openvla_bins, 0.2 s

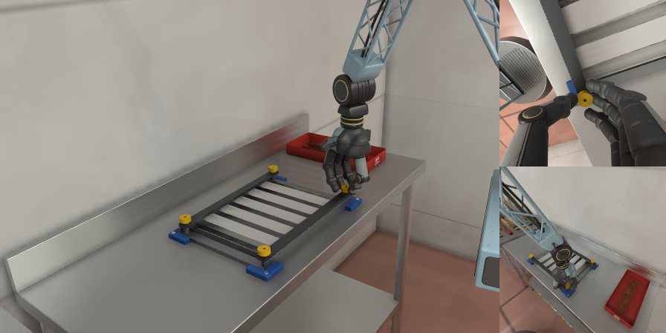R 273 51 1354, 3 91 42, -49 -36 80, 24, tips 0 -20 175, 30 14 175, 0 27 179, -30 15 176. Camera 665, -5 -92 -40

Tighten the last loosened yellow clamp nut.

127 129 128 131 200 159 15 128 128 128 128 127 128 128 127 127 128 127 128
